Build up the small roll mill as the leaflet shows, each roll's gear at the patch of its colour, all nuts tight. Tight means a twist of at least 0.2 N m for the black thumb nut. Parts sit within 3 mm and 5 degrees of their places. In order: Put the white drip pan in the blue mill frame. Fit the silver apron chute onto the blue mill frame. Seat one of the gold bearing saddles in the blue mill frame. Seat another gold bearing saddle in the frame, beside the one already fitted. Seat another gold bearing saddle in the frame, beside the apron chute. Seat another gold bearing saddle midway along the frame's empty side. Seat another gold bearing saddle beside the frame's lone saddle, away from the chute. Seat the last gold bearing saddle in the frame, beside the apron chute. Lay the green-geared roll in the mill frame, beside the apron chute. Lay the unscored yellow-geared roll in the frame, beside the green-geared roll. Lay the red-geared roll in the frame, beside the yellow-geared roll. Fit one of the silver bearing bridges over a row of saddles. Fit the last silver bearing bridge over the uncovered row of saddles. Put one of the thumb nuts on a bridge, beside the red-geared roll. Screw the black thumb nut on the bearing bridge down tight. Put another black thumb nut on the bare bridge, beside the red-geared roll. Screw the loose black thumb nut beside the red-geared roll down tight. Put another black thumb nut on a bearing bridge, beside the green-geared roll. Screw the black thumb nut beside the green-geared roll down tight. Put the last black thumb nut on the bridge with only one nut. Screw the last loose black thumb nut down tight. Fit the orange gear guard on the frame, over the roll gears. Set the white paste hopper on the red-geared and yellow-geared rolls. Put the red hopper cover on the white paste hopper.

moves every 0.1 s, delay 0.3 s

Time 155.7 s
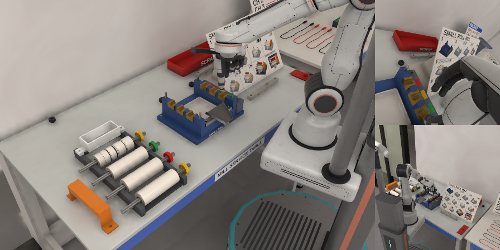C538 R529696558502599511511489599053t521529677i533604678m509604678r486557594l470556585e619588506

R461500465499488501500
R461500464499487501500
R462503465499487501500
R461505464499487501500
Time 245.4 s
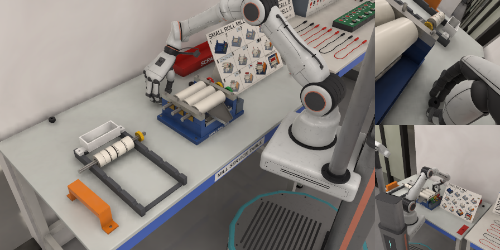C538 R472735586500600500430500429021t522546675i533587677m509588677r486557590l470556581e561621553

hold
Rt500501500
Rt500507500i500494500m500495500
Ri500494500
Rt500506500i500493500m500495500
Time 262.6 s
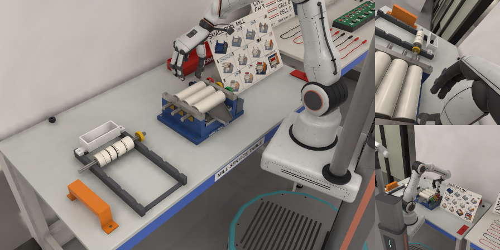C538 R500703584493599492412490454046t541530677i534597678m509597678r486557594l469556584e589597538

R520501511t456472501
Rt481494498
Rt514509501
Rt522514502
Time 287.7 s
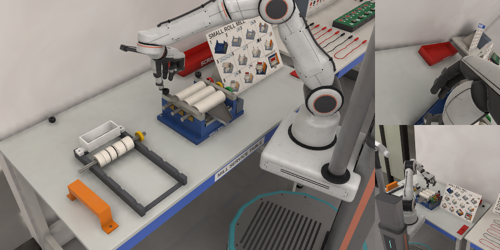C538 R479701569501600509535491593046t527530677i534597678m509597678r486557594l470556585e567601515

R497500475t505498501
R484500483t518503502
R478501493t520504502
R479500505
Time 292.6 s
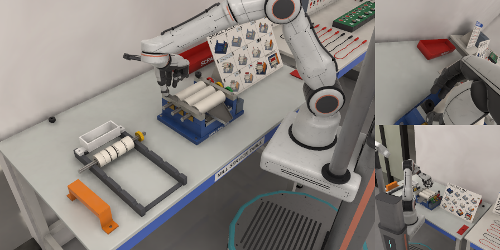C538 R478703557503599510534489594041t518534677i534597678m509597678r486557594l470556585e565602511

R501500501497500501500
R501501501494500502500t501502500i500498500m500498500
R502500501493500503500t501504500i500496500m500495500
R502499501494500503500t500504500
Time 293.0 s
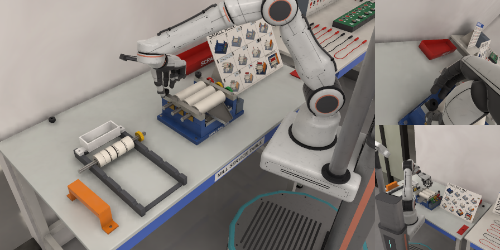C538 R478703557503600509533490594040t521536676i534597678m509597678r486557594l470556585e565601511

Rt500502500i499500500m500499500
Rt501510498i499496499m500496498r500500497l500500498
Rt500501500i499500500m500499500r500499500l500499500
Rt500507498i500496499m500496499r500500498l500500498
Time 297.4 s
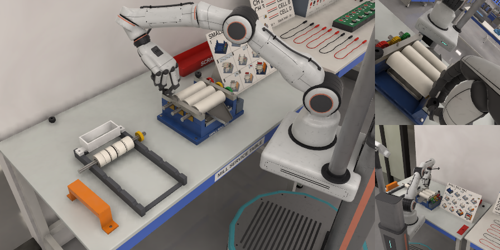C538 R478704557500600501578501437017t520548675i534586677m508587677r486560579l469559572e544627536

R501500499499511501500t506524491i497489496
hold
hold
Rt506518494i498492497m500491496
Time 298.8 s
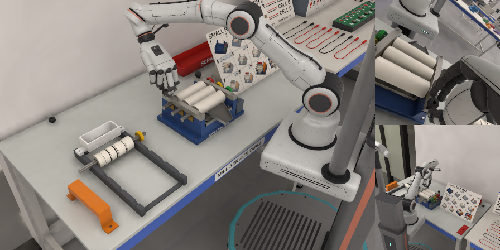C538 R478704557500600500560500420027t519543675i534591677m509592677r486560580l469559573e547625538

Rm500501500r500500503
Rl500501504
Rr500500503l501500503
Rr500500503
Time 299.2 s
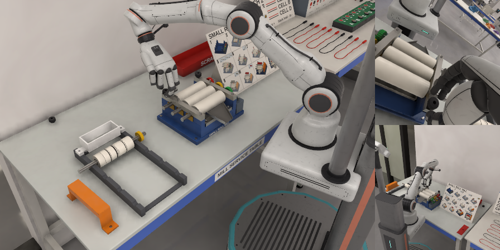C538 R478704557500600500560500420036t521538676i533595678m509594678r486557588l470556581e547625538

R501499500500499500500r500500503
R501499500500492500500r500500503
R501499500500485500500
R501500499500482500500
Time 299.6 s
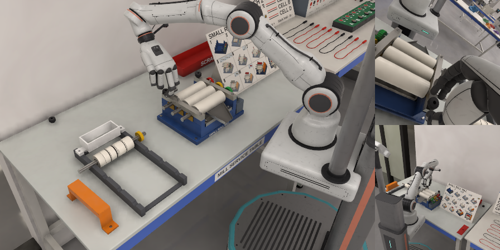C538 R478704557500600500561500420036t521538676i533595678m509595678r486558592l470556584e547625538

R501500499500482500500
R501500499500482500500
R501500500501482499500
R501500499501482499500
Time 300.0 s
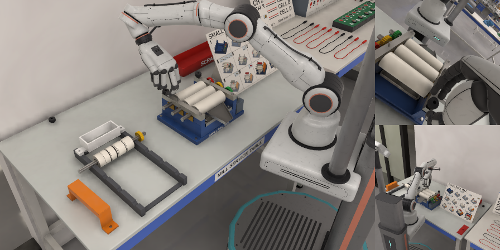C538 R478704557499600500578500438036t521538676i533595678m509595678r486557594l470556585e544627536

R501500499501481500500
R502499500500481500500
R502499500500482499500
R502499500501482499500
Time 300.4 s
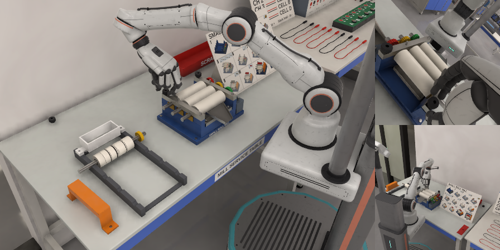C538 R477704557499600500593501462036t521538676i533595678m509595678r486557594l470556585e543627532

R501500499501482500500
R501499499501482500500
R502499499500482500500
R502499500500482500500
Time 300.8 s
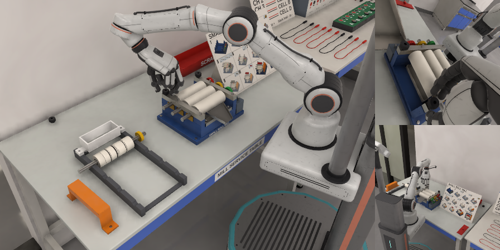C538 R477704557499600500599501489036t521538676i533595678m509595678r486557594l470556585e543625528

R501499500501482500500
R501499499501482500500
R502498499501483500500
R502498500500482500500
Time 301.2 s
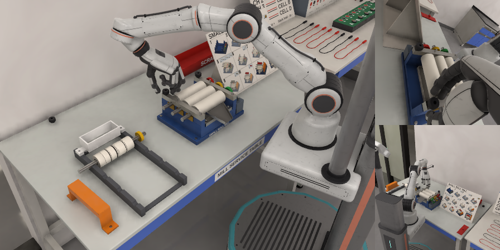C538 R478704557499600500598501518036t521538676i533595678m509595678r486557594l470556585e545621523

R501498500500483500500
R501499500501490500500
hold
hold
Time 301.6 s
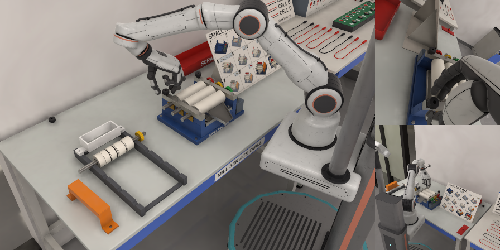C538 R478704556500600499590501543036t521538676i533595678m509595678r486557594l470556585e549615520

Rt500502500i500498500m500498500
Rt500504500i500496500m500495500
Ri500496500
Rt500504500i500495500m500495500
Rt500503500i500495500m500495500
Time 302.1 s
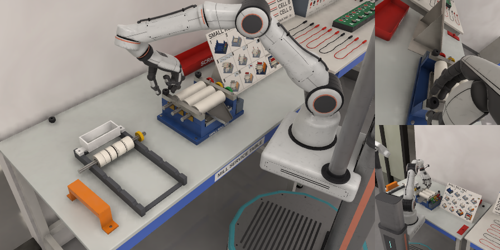C538 R478704556500600500589500546034t521539676i533594678m509594678r486557594l470556585e550615519

Rt500503500i500495500m500495500
Rt500503500i501500500m500495500
Rt500503501i500501500m500501500
Rt500503501
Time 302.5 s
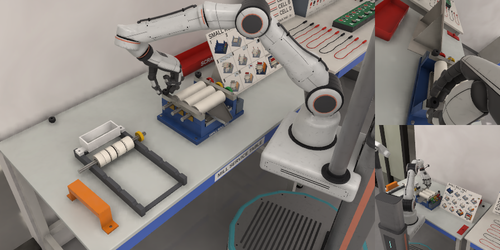C538 R478704556500600500589500546024t521543676i533589678m509588678r486557594l470556585e550615519

Rt500500499i500498500m500498499
Rt501507497i499494498m500492497r500500498l500500498
Rt501515495i499490497m500489496r500500496l500500496
R501499500500501500500t502521493i498488496m500487495l501500496
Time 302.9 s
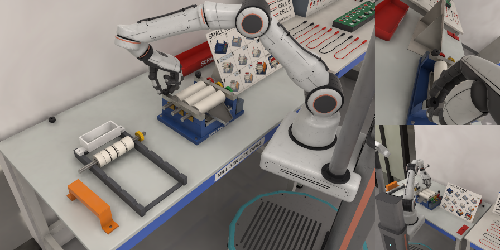C538 R478704556500600500589500546022t521546677i534589678m509588678r486557594l470556585e550615519

R501499500500507500500t502523492i498488496m499487495r500500496l501501496
R501499501500514500500t502526491i498487496m499486494r500500496l501501496
R501499501499516500500t503526491i498487496m499485494r500500496
R501499500499517501500r499501496l500501497
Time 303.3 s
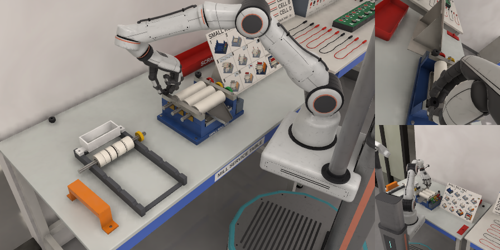C538 R478704556500600500590500544017t522547676i534587678m509586678r486557590l470556581e549616520

R501499500500517501500t506526491r499501496l500501497
R501499500500517500500
R501499500499517500500t509526491m499484493r500501496l500501497
R501499500499518500500
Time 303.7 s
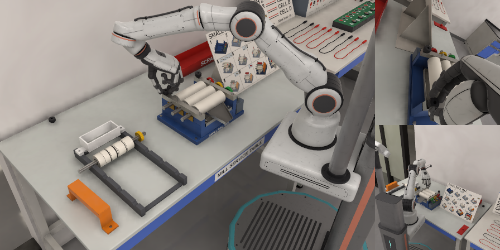C538 R478704557500600500598500521016t518548675i534585677m509586678r486558585l470557577e546621523

R502499500500518501500
R502499500500517501500t510526491r500502498l500501499
R501499500499517500500
R501499500499516500500
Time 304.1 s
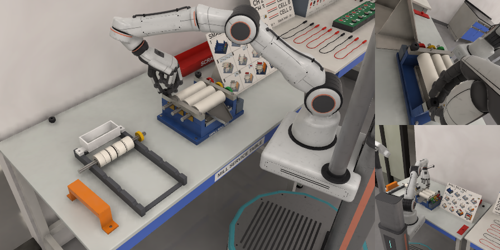C538 R477704557500600500600500495016t517549675i535585678m509586678r486559581l469559573e543625527

R501499500499510500500t512526491i496488496r499501499
hold
R501499499500501501500t514526491
hold
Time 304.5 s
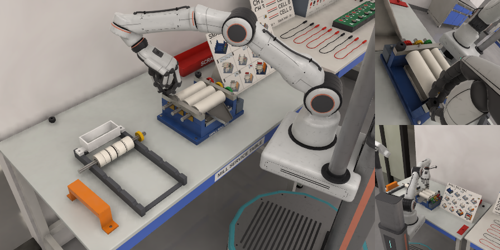C538 R478704557500600500596500473015t516549675i535584677m509586678r486560580l469560573e542628530

hold
Rt512520494i497491497m499488495
Rt504507498i499497499m500496498
Rt500499500i500501500m500501500
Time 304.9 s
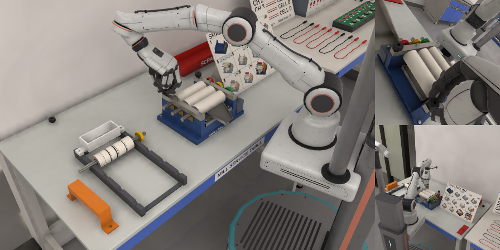C538 R478704557500600500596500472016t516549675i534585678m509586678r485561579l469560572e543627530

Rt500499500
Rt501498500i500502500m500501500
R501500500500501500500t501498500i500502500m500502500
Rt501494500i499505500m500507500r500499502l500499502
Rt503492501i499508500m500507500r501496504l500500504
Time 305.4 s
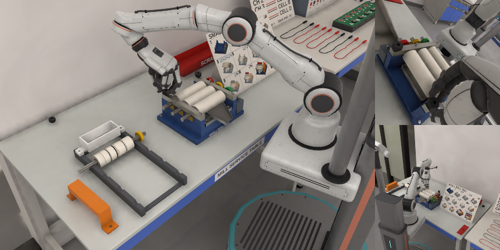C538 R478704557500600500596500471020t515546675i535588678m509588678r485561579l469560572e543627530

Rt504494501r500497509l500498505
Ri500503500r500499506l502497508
Rt503499500r500500504
Rr500500503l501500504
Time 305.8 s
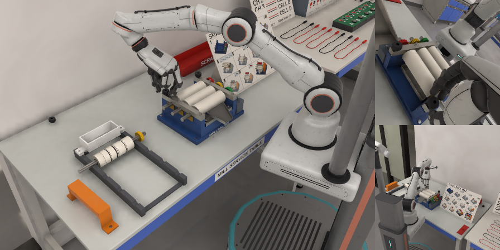C538 R477704557500600500596500471035t518539676i534595678m509595678r486557584l468559576e542627530

Rt501499500r500500503l500500503
Rr500500503
Rr500500503
R502499500500499500500r500500503l501499501
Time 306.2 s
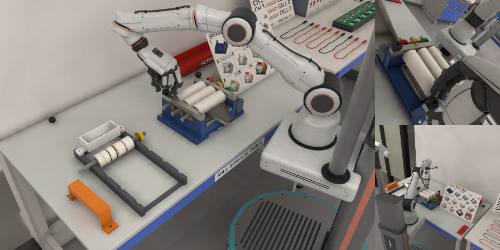C538 R477704557500600500596500471036t521538676i534595678m509595678r486557590l469557582e542627530

R502498500500496500500
R501497500500493500500
R501496500500489500500
R502496500500486500500
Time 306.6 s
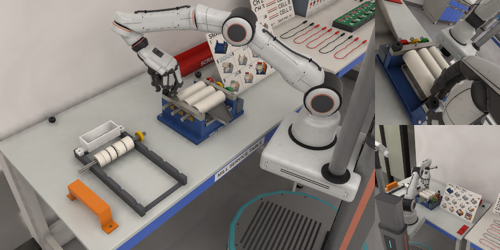C538 R478704557500600500596500473036t521538676i534595678m509595678r486557593l470556585e543627530

R502495500500484500500
R501494500501482500500
R501495500501482500500
R502495500500484500500
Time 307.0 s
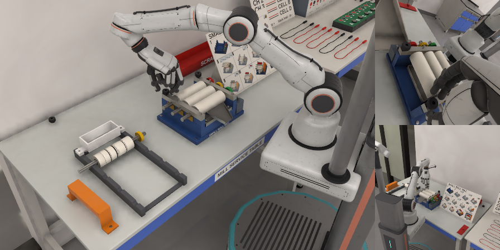C538 R478703557500600500600500493036t521538676i534595678m509595678r486557593l470555585e543625527

R502495500500488500500
R501496500501490500500
R501494500501494500500
R502490500
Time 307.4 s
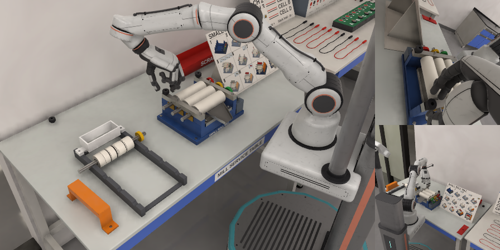C538 R478701557499600499599501517036t521538676i534595678m509595678r486557593l470555585e546620523

R502485501
R501484500500500500500
R501489500
hold
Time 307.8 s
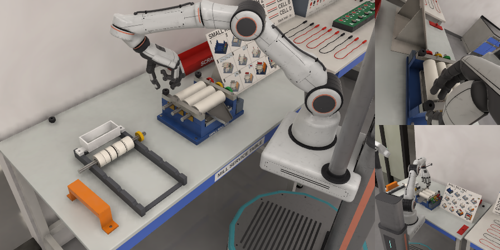C538 R478697557499600500597500522036t521538676i534595678m509595678r486557593l470555585e547618522

hold
hold
hold
B499496500
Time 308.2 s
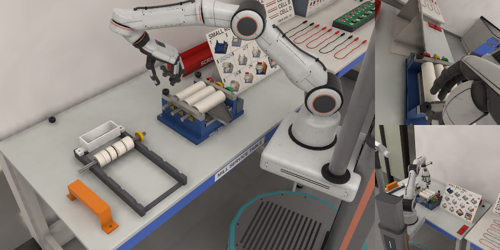C538 R478694557500600500597500522036t521538676i534595678m509595678r486557593l470555585e547618522

B496484500
B492469500
B488457500
B487454500
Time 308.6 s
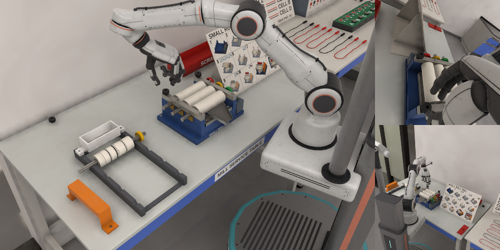C538 R479694558500600501597500522036t521538676i534595678m509595678r486557593l470555585e549618524

B489459500
B493472500
R499500498 B497487500
hold
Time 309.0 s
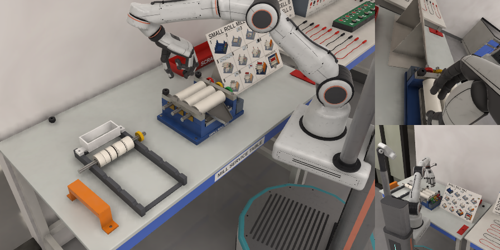C538 R494694572499600500598501522036t521538676i534595678m509595678r486557593l470555585e563618537

hold
hold
hold
R505492507500496500500
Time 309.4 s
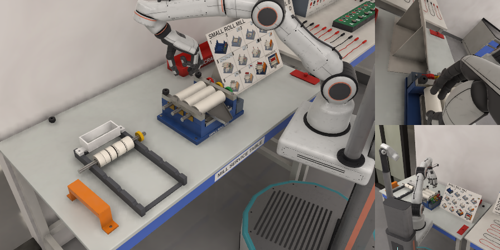C538 R495694574500600500597500522036t521538676i534595678m509595678r486557593l470555585e565618540

R507485515499492500500
R511476525498488500500
R514470532498485500500
R516465536499483500500
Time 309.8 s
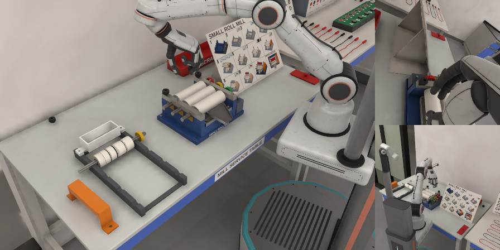C538 R497691577500600500596500528036t521538676i534595678m509595678r486557593l470555585e567616540

R517464537499482500500
R517463539499482500500
R518463540499482500500
R517470540499482499500
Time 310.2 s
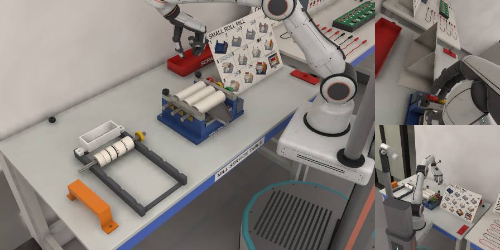C538 R503677592500600496586502551036t521538676i534595678m509595678r486557593l470555585e576609542

R518477542500482499500
R519487545500482500500
R519496545500482500500
R520505547500482500500
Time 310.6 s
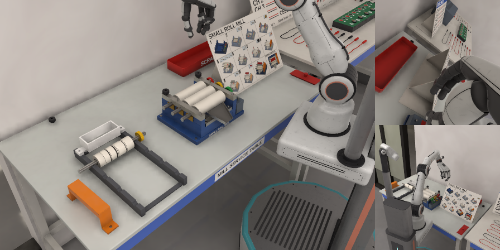C538 R510664610502600494568503573036t521538676i534595678m509595678r486557593l470555585e585603545

R520512547500482500500
R520519547500483500500
R519524545500485500500
R519527544501486500500
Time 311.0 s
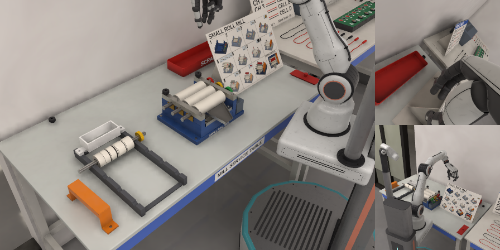C538 R518666630506600492545504589036t521538676i534595678m509595678r486557593l470555585e593600549

R519527544501486500500
R519527544501486500500
R519527544501487501500
R518527544501488501500
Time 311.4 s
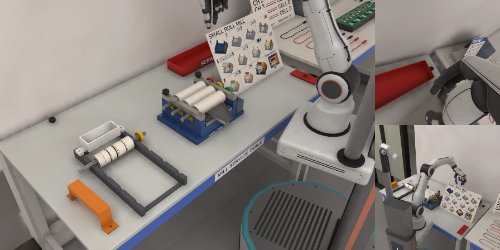C538 R527677650509599492524506597036t521538676i534595678m509595678r486557593l470555585e596600555

R519527544501488500500
R519528544501489500500
R519527543501490501500
R518527543501491501500
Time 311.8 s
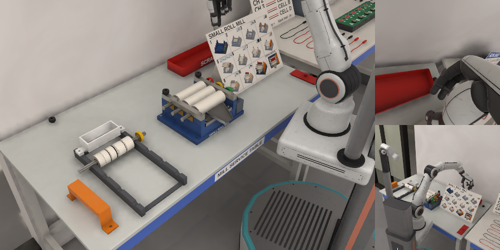C538 R535689670512599493504507600036t521538676i534595678m509595678r486557593l470555585e598604564

R518527545502491500500
R519528545502491500500
R519528544501492501500
R519527544501493501500
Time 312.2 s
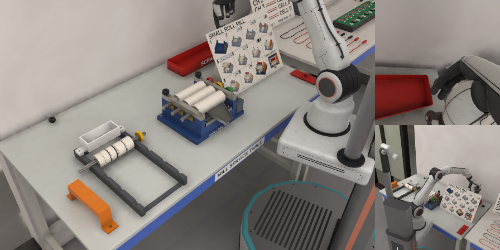C538 R543700689514599494489507599036t521538676i534595678m509595678r486557593l470555585e598611576

R518528542502493501500
R514528534502495501500
R510528524501497501500
R505524513
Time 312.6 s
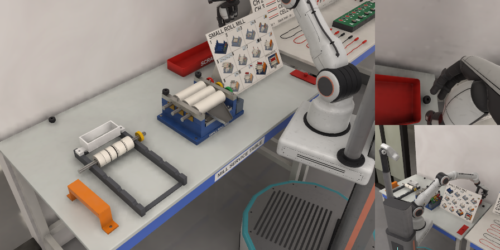C538 R551712708515599496477508597036t521538676i534595678m509595678r486557593l470555585e599624589

R502520505
R500511500502500500500
R500504499
R500499499
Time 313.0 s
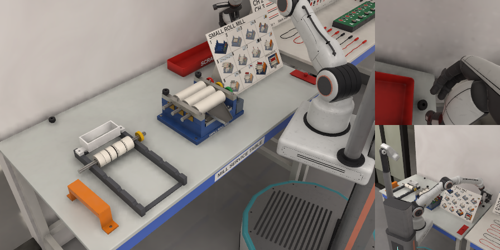C538 R553723716515599496474508596036t521538676i534595678m509595678r486557593l470555585e600632596

hold
hold
hold
R499499498
hold
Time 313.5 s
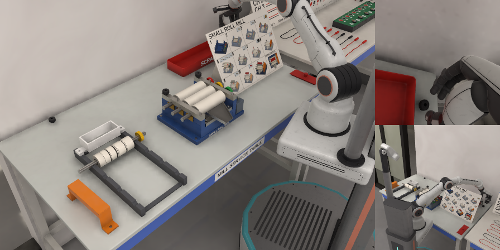C538 R554724716515599498474506596036t521538676i534595678m509595678r486557593l470555585e600632595

R499498498
hold
hold
hold
R501505499500500501500
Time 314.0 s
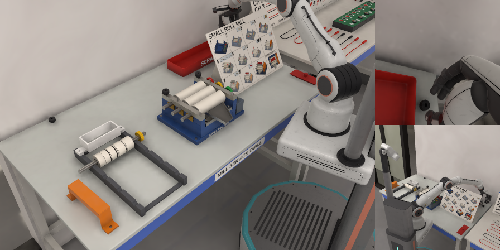C538 R553724716515599498474506596036t521538676i534595678m509595678r486557593l470555585e599632595

R502512500
R502519500
R501520500t500502500i500497500m500497499
R500517499i499499500
R501510499t501510498i499495499m500494498r500500498l500500498
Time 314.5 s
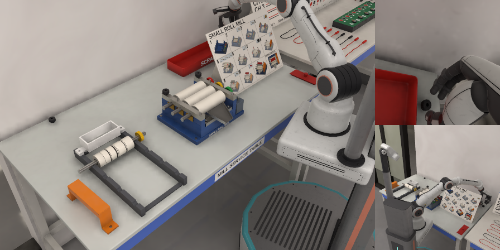C538 R553728716515599497474506596036t521538676i534595678m509595678r486557593l470555585e599634596

R501505498t500499500i500499500m501500500r500500501l501500500
Rt501507499i500495499m500497499r500500499l500500499
R500501498499500500500t501512497i499492498m500494498r500500496l501501497
Rt502517495i499491497m499492497r500500496l501500496
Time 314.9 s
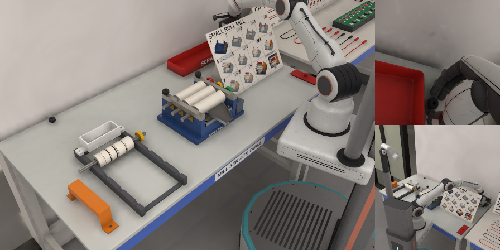C538 R553734716515599498474506596027t522543675i533592678m509591677r486557593l470555584e599636597

Rt499494502i500503501m500503502r500500502l500500502
R501500498t499492502m500505502r500500503l500500503
Rt499490503i500504502m501506503r500500503l500500503
Rt500496501m500502501r500500501
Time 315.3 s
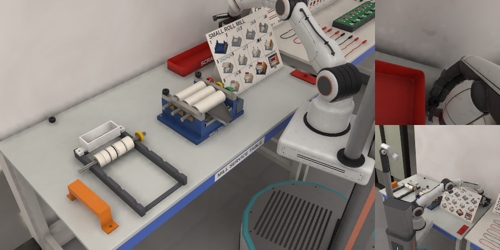C538 R553735716514599497474507596019t522548674i533589677m509588676r486557589l470556581e599636597

Rt500505500i501499501m500495500
Rt500509499i501497500m500493499
R501501499500500500500i501496500m500493499
R500501498t500505500i500495500m500494500
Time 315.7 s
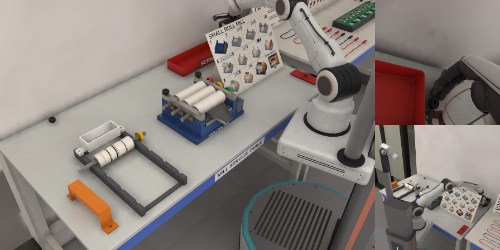C538 R553734716514599497474507596031t521539677i533590678m509593679r486557593l470556584e599636597

Rt501503499i499499499m500499499
Rt502513496i499495498m500495497r500501498l500500498
Rt502522493i498491497m499492496r500500496l501500496
Rt502525492i498488497m499489496r500500496
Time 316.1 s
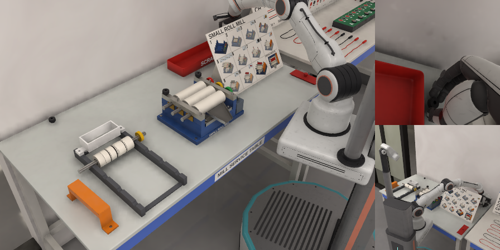C538 R553734716514599497474506596021t521544677i534587678m509586679r486557593l470556584e599636597

R500497498t502523492i498488496m499489495r500500496l501501496
R500487498i498487496m500489495r500500496l501501496
R499474498t502522493r500500496
R499460497r500501496l500501497
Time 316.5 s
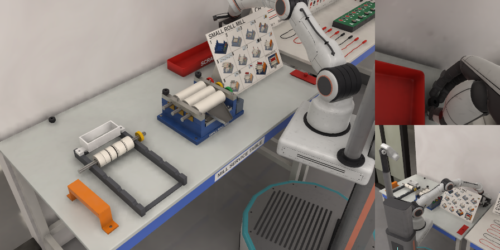C538 R553734716514599497474506596017t522548676i534588678m508586678r486557590l470556581e599636597

R497455491r499501496l500501497
R493457480500500500500
R490462469500501500500t501522493r499501496l500501497
R488464462
